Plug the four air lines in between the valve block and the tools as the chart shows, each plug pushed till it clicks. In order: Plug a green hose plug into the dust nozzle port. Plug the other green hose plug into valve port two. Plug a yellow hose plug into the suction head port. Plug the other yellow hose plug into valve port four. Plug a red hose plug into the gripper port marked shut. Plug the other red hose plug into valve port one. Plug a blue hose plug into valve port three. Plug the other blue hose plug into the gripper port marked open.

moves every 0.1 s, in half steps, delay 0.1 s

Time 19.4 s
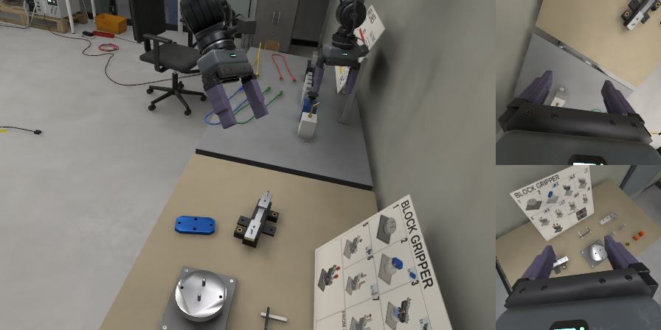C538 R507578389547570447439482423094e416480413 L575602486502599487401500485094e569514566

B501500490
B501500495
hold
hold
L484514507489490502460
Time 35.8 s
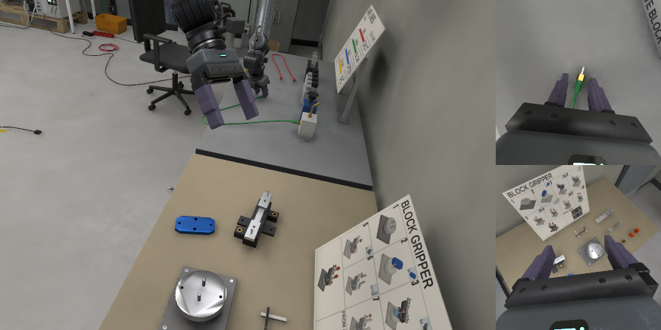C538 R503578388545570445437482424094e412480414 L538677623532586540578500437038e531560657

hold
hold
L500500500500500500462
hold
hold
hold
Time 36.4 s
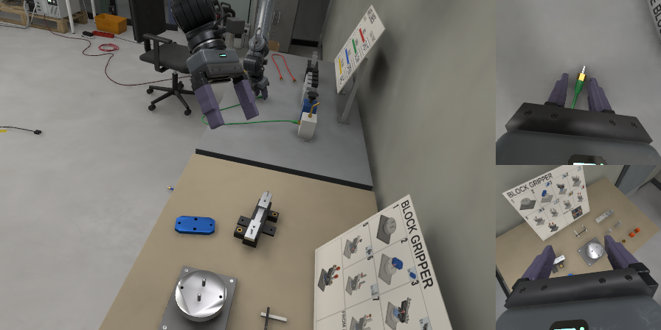C538 R503578388545570445437482424094e412480414 L538679623532586540578500437036e531561656

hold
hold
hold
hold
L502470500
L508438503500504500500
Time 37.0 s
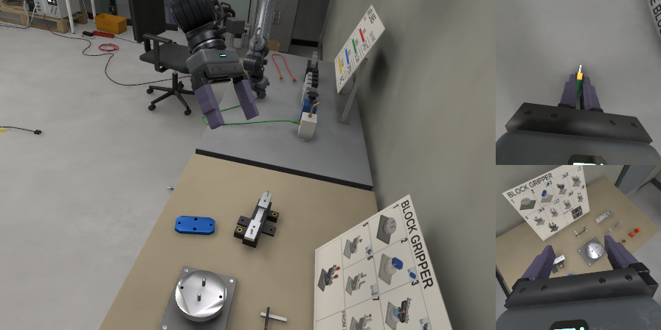C538 R503578388545570445437482424094e412480414 L538678623532586540578500437013e531561656

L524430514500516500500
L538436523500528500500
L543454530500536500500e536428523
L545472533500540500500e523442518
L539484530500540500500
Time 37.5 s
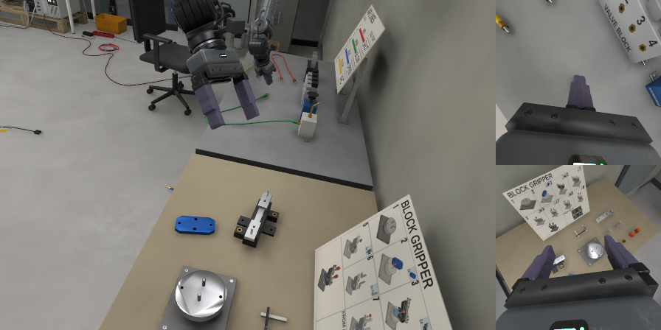C538 R503578388545570445437482424094e412480414 L547662628540586532562500421000e537545664

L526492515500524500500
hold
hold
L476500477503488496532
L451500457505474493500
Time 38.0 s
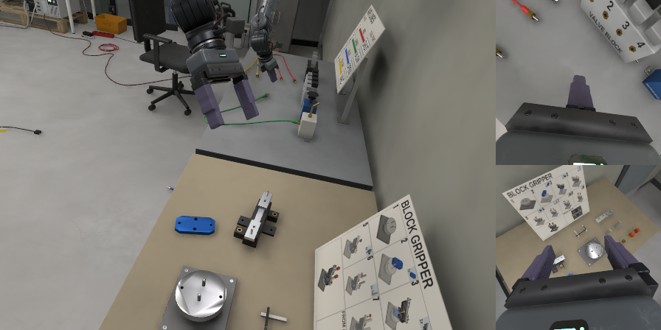C538 R503578388545570445437482424094e412480414 L551660631544586527551501414000e539539666

L439500444508462489500
L446500451511456486500
L466520474508466489500
L487538496505480495500
L497528504
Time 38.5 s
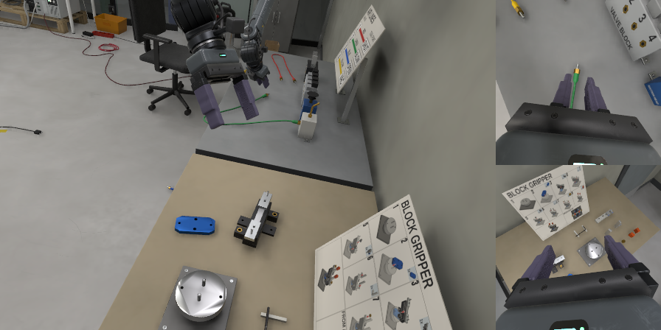C538 R503578388545570445437482424094e412480414 L538663620540579546575500434032e535557657

L500510500
hold
L502500500500500500500
hold
hold
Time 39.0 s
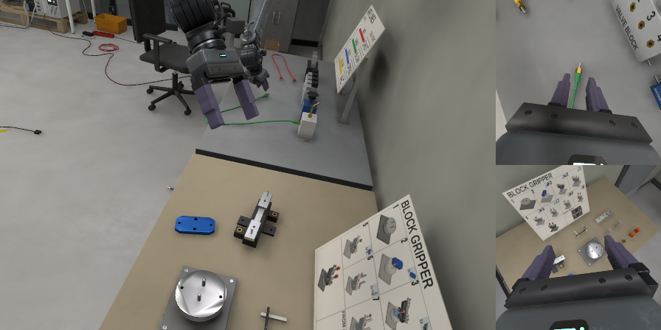C538 R503578388545570445437482424094e412480414 L538666620540579547576500436032e532560656

L510514512500494500506
L520530524500486500500
L518540526500484500500
L513546517500488500500
L507540507500494500500
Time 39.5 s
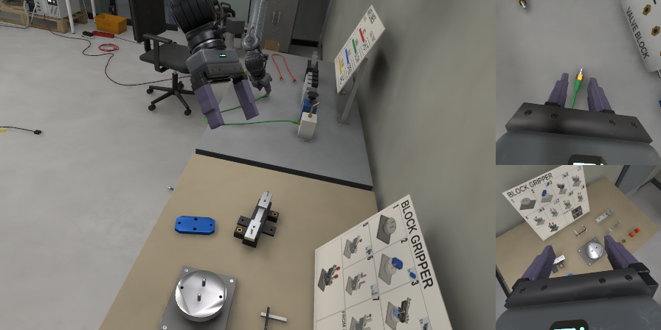C538 R503578388545570445437482424094e412480414 L541671624536579551581500442038e524564658

L502528502500498500500
L500514500
hold
hold
L500500502500500500462
hold
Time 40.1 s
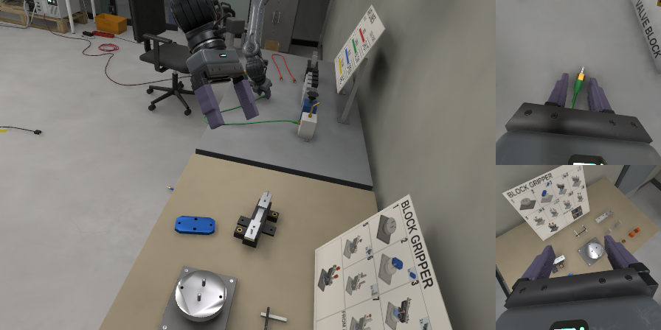C538 R503578388545570445437482424094e412480414 L542678625534579552583500444038e520568656

L500500500
hold
hold
hold
hold
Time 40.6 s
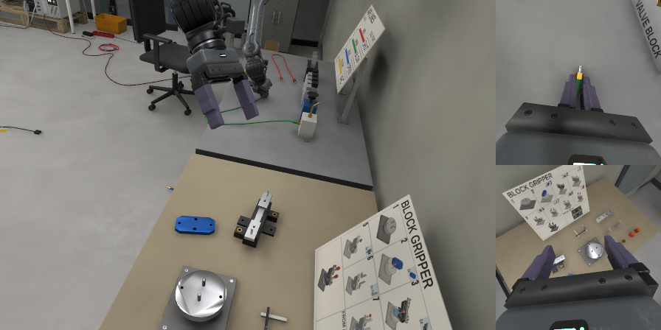C538 R503578388545570445437482424094e412480414 L542678625534579552583500444013e520567656

hold
L502468500
L508436501500504500500
L526428515500520500500
L538434523500534500500
L542452528500540500500e571426513
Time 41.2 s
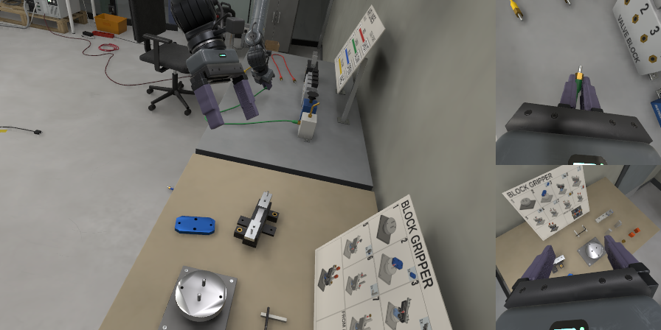C538 R503578388545570445437482424094e412480414 L545665627539579548577500436013e526559661

L538474527500542500500
L537486529500546500500
L545488533500552500500
L545494533500556500500
L543498530500558500500e484464530
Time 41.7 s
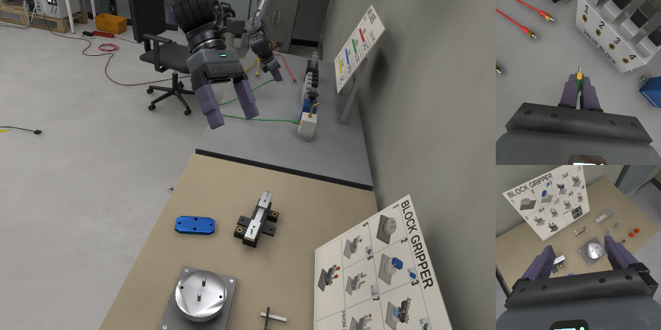C538 R503578388545570445437482424094e412480414 L557659635556579526542500409013e540543663

L543502530500558500500
L545506533500556500500
L559518531500552500500
L568530527500544502500
L562534515500526502500
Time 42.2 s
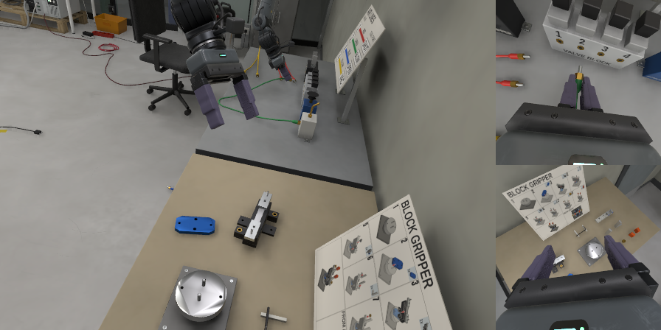C538 R503578388545570445437482424094e412480415 L572662643562579495490501400013e538535668

L550534505
L529522499
hold
hold
hold
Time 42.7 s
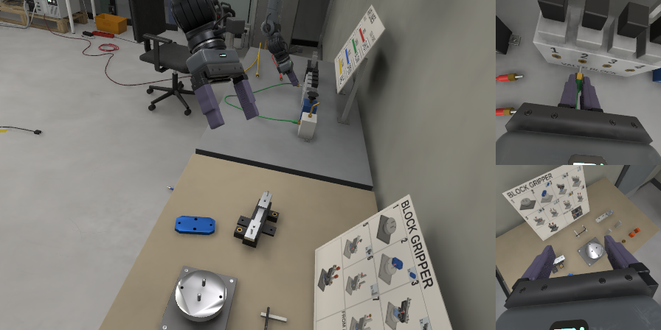C538 R503578388545570445437482424094e412480415 L581668644560579490483500401013e540538666

L505500495
L509500494
L517500495
L519500497
L513498498
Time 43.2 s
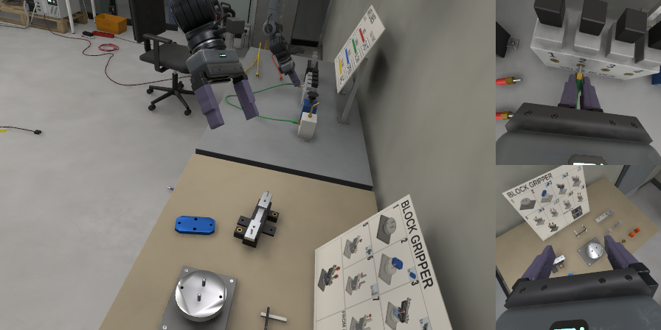C538 R503578388545570445437482424094e412480415 L583668643560579490483500401013e541538665

hold
hold
hold
L511498498498500498500
L517496497499500496500
L521496496499500496500
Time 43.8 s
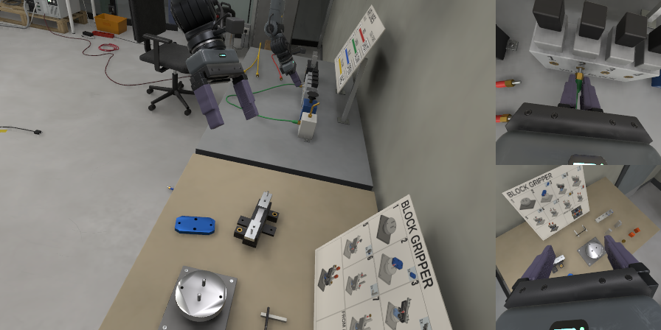C538 R503578388545571445437482424094e412480415 L584668643560579490483500401013e541538665

L525494494499500494500
L528492493497500493500
L530490491497500491500
L536490490
L543488489
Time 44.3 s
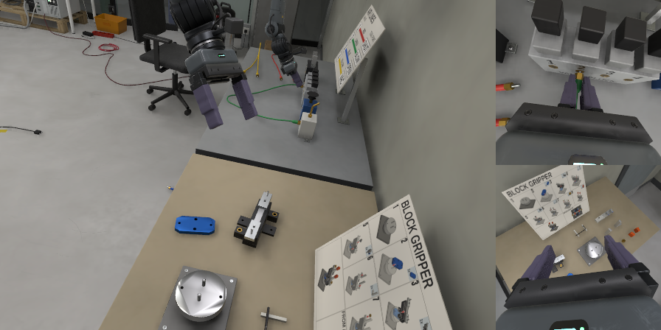C538 R503578388545571445437482424094e412480415 L586668643561579489483500401013e541538665

L547486488496498489500
L543488489
L528490493497500491500
L513494496499500496500
L500498500500500500500
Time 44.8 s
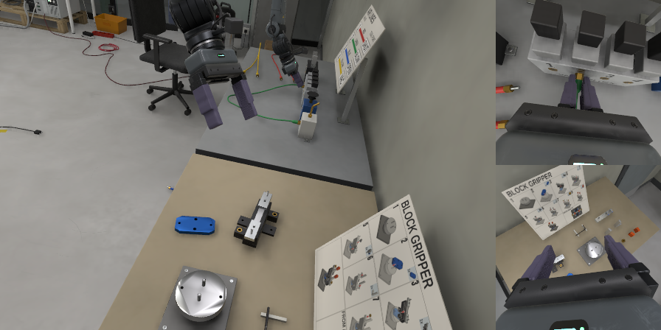C538 R503578388545571445437482424094e412480415 L587668643561579490483500401013e541538665

L492500501500502500500
L491502503500502500500
L492502501
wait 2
L494500501500500502519
L498500500500500500500
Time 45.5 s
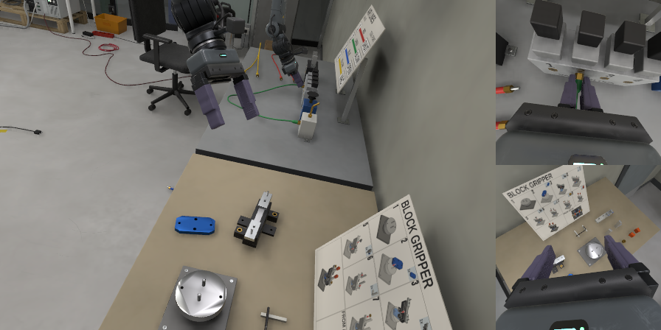C538 R503578388545570445437482424094e412480415 L587668643561579489482500402013e541539665

L498498500
hold
L496496501
L496496501
L496498501
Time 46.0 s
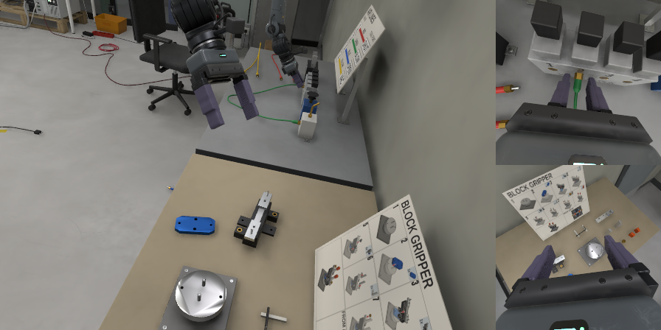C538 R503578388545570445437482424094e412480415 L587667643561578489483500402032e541538665

L494494501
L483478505
L468456510
L447440525500508502500
L432434536500518502512
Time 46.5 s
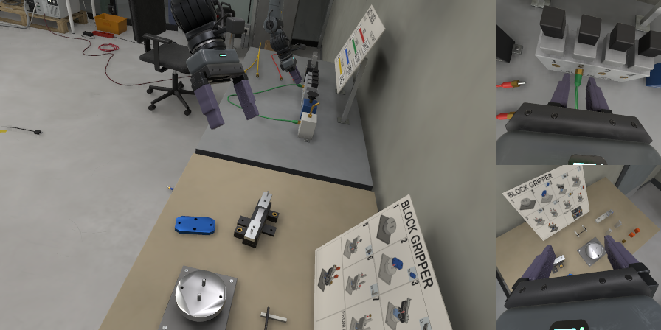C538 R503578388545570445437482424094e412480415 L583662644561579490483501402032e539533669

L426440548500534502500
L426452550501548504500
L430464550501554504500
L434472549501556504500
L438474548501556504500
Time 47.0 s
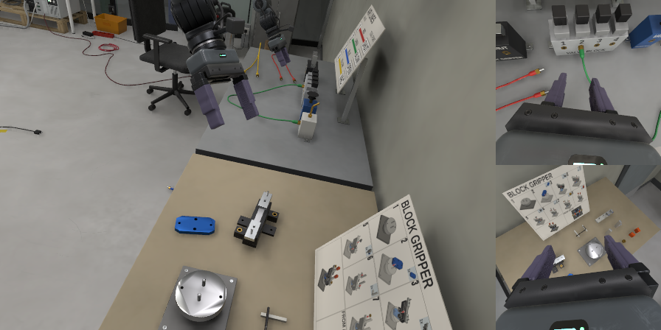C538 R503578388545570445437482424094e412480415 L563647656552581471450501413044e529516678

L440474548502554502500
L438476548504554503500
L438478548503556505500
L440476550504556503500
L438474552504554503500
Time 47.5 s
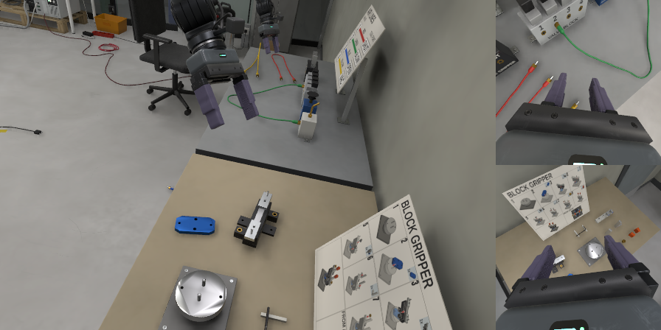C538 R503578388545570445437482424094e412480415 L546640669528583452413500450044e525508679

L433472555504554503500
L430470558504552501500
L425466564504546501500
L425464566504536501500
L437468558502520500500
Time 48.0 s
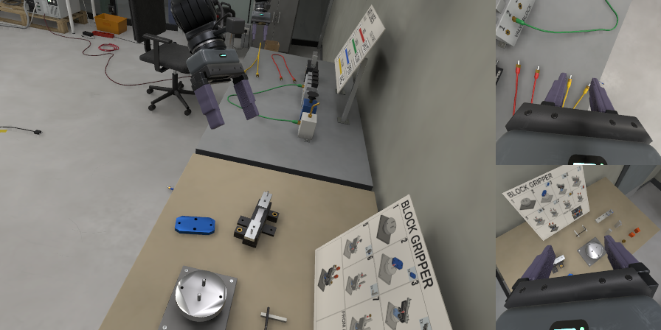C538 R503578388545570445437482424094e412480415 L529633683504585447400501494044e524503680

L452476542e504516501
L472486519500502500500e506512499
hold
hold
hold
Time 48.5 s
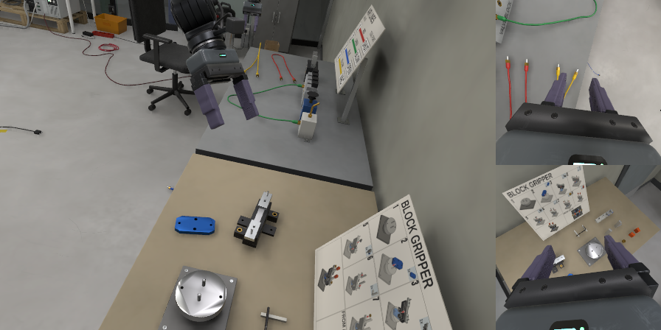C538 R503578388545570445437482424094e412480415 L516626695496586449400500508044e524505679

hold
R500506500e500506500 L500506500e500508500
R500518500e500518500 L500518500e500520500
R500530500e500530500 L500530500e500532500
R500540500e500540500 L500540500e500542500
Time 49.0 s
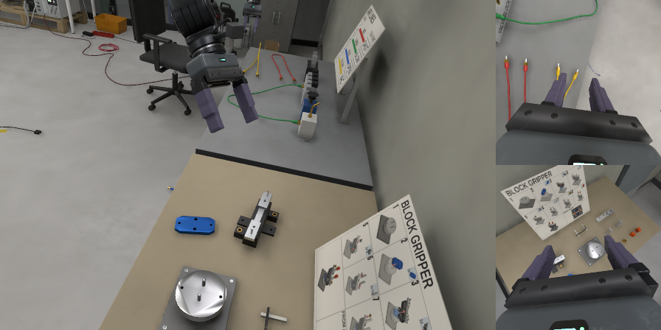C538 R503581388545571445437482424094e412482414 L516629694497586449400500508044e524507679

R500550500e500548498 L500550500e500552500
R500552500e500550498 L500552500e500554500
R500546500e500546498 L500548500e500548500
R500540500e500540500 L500540502e500540500
R500542500e500540500 L500542502e500542500
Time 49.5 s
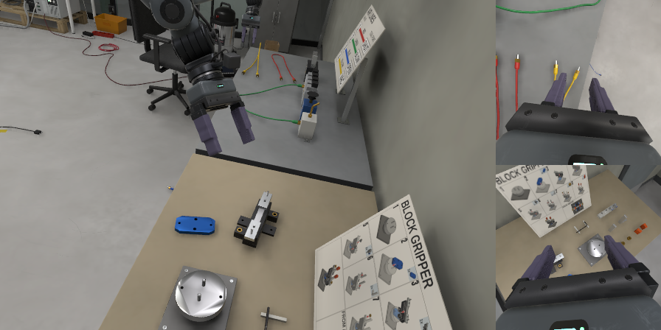C538 R503594388545570445437482424094e412494414 L516642694497586449400500507044e525520680

R500542500e500542500 L500542500e500542500
R500540500e500540500 L500540500e500540500
R500538500e500538500 L500538500e500538500
R500536500e500536502 L500536500e500536500
R500540500e500540502 L500540500e500540500
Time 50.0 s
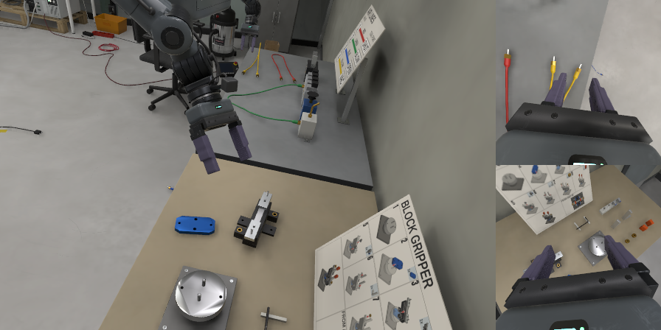C538 R503605388545570445437482424094e412506414 L516653694497586449400501507044e525532679

R500542500e500544500 L500542500e500542500
R500542500e500542500 L500542500e500542500
R500538498e500538502 L500538500e498538500
R500530500e497532506 L500530500e498528500
R500518500e497520504 L502518500e498516500
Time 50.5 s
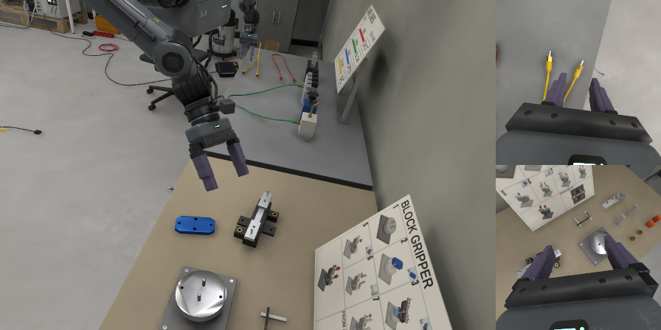C538 R503616388545571445437482424094e412517414 L516664694497586449400500507044e525543679

hold
hold
L498502500
hold
hold
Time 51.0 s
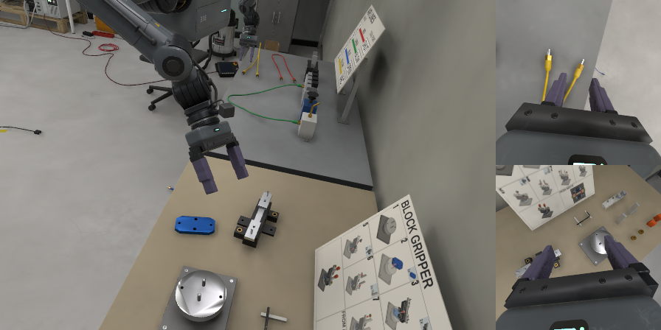C538 R503618388545570445437482424094e412519414 L516666695497586449400500508044e524545679

R500500500 L500520478500510502494
L497540459500520502500
L497548461500518500500
L498546479500512500500
L497538491
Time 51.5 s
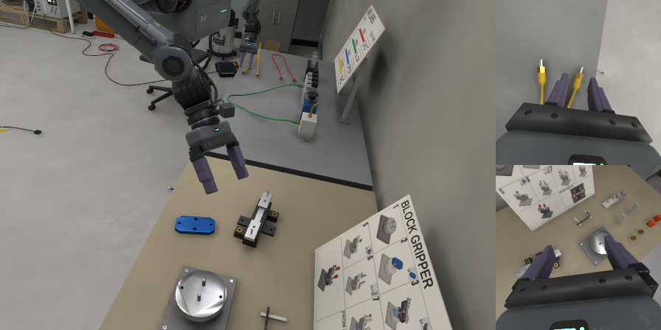C538 R503617388545570445437482424094e412519414 L516673688491586449402500518038e526546679

L500526498500502500500
L502514500
hold
hold
L500500500500500500462
hold
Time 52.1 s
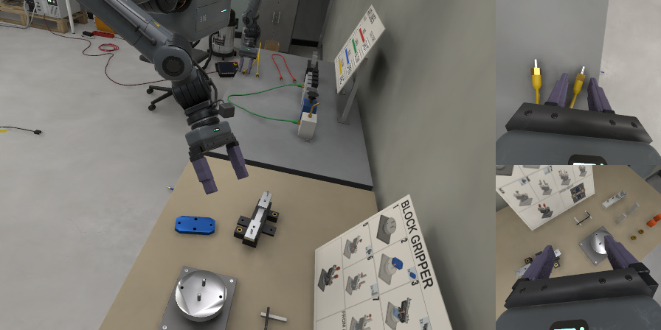C538 R503618388545570445437482424094e412519414 L516679687489586449402500520038e527552679

hold
hold
hold
hold
hold
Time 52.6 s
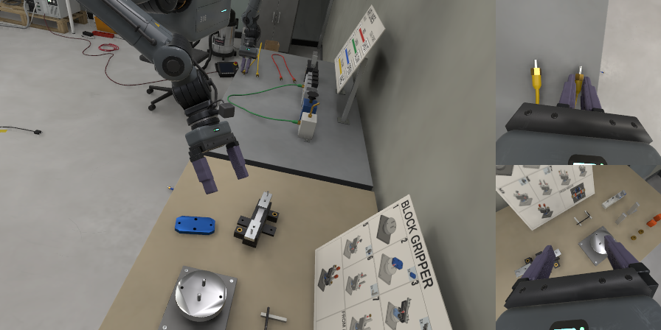C538 R503618388545570445437482424094e412519414 L516679687489585449402500520015e527552679

hold
L503472496
L509444485500498500500
L523430462500490500500
L532432435500480500500
L538442415500470500500
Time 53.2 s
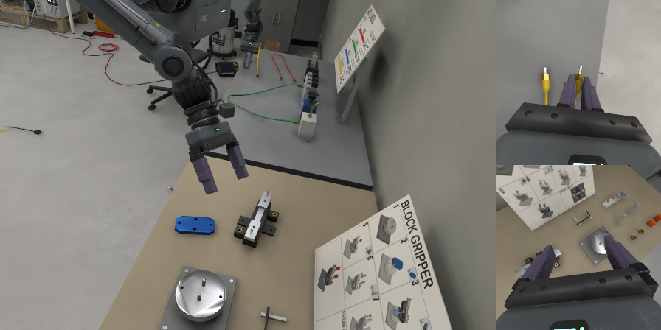C538 R503618388545570445437482424094e412520414 L518669683491586449401500517015e526539678

L544452406498460500500
L546462403498456500500e473444493
L546470403498454500500
L546476403498450500500
L546480403500448500500
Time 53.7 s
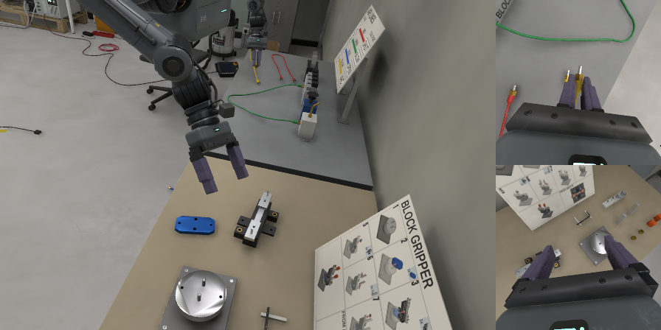C538 R503618388545570445437482424094e412520414 L530656658510586450402500480015e520520676

L546486403500448500500
L546492405500448500500
L545500407500448500500
L545506407500450500500
L545510407500450498500
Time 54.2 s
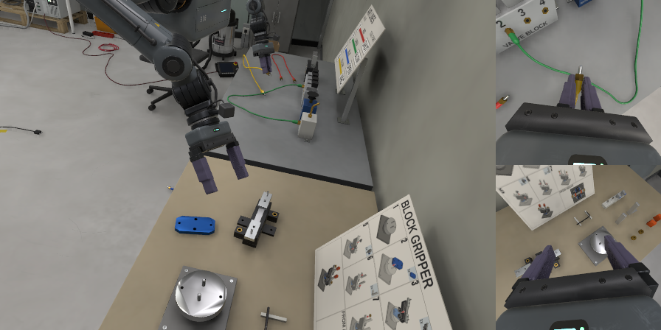C538 R503618388545570445437482424094e412520414 L543653631533586461424500435015e518520677

L544512404500450498500
L544516404500450500500
L545520409502452500500
L547524411502458500500
L548528415500464500500
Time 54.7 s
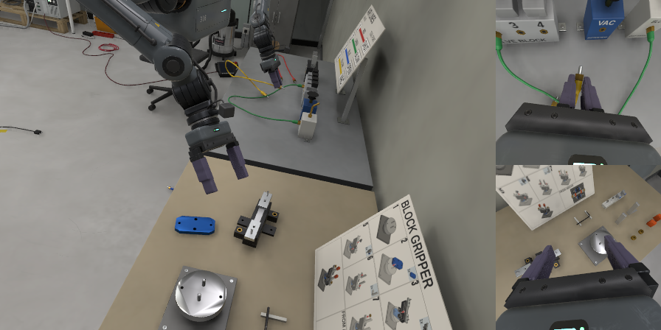C538 R503618388545570445437482424094e412520414 L555657605547586480462499407015e528546678

L550532428500474500500
L549534442502484500500
L546534462502492500500
L537530476
L520518491
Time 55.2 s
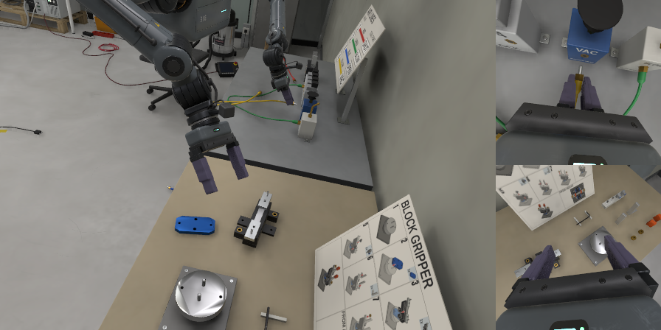C538 R503618388545570445437482424094e412520414 L569666586551586491483500401015e541571667

L506506499500500500500
hold
hold
hold
hold
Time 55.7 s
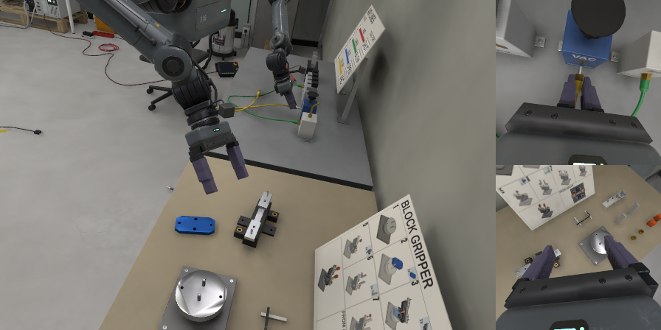C538 R503618388545570445437482424094e412520414 L571669585551586491483500401015e542573666

hold
L502498498
L509496497
L515498497
L517500497
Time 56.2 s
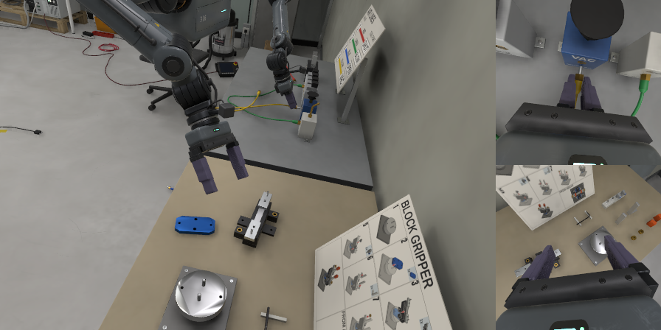C538 R503618388545570445437482424094e412520414 L572668585551586491483500401015e543573665

L511500498
L506500499
hold
hold
L510500500498500498500
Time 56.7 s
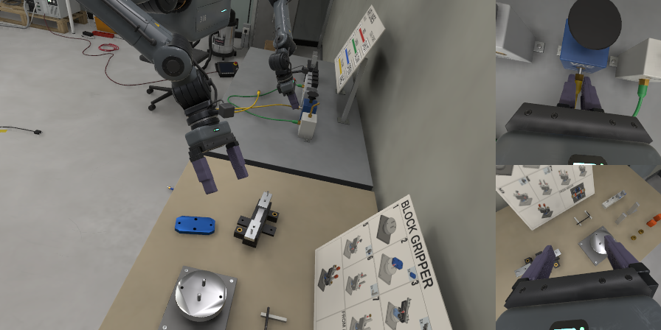C538 R503618388545570445437482424094e412520414 L574668584550586491483500401015e543574665

L516498499
L521498498501498496500e509500494
L527496497499498494500
L527494499
L531494498499498494500
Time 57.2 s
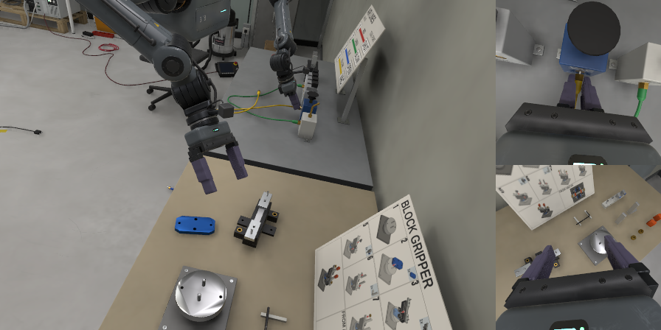C538 R503618388545570445437482424094e412520414 L576668584552585491483500401015e544573665

L537492497
L539492497499496494500
L525494498499498496500
L508498499501500496500
L500500500500500498500
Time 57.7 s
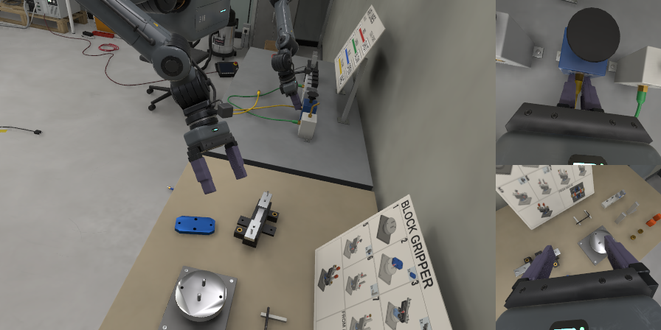C538 R503618388545571445437482424094e412520414 L577668583551585491483499401015e544573664

L494502501500500500500
L492502501
hold
hold
L496500501502500502516
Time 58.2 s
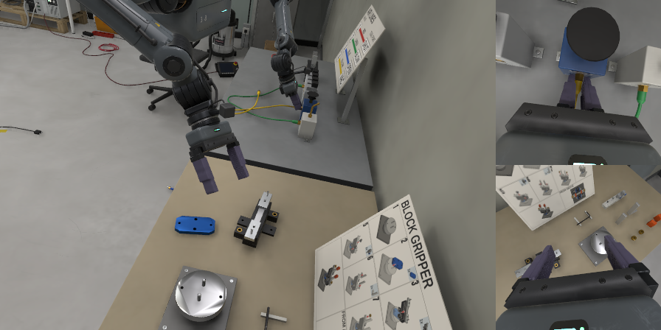C538 R504618388545570445437482424094e412520415 L577668583552585491483500401015e544574664

hold
L496500501500500500500
L496498501
L498496502
L500496500
